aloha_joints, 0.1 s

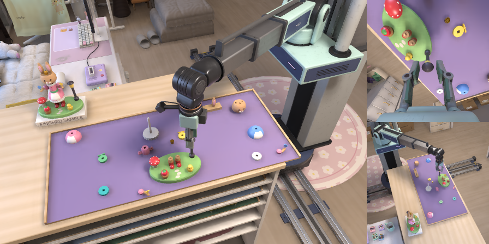R joints -34 97 166 166 0 -98 64, 700 437 954, -1 -1 -100, -50 -86 1, 37. Torso joints 591. Base. Camera 879 1042 1669, -17 -68 -71, -96 29 -4
[-0.594, 1.698, 0.166, 0.166, -0.007, -1.710, 1.119, 0.38, 0.591, 0.000, 0.000, 0.000]

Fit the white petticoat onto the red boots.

[-0.594, 1.703, 0.167, 0.167, -0.006, -1.715, 1.119, 0.38, 0.591, 0.000, 0.000, 0.000]
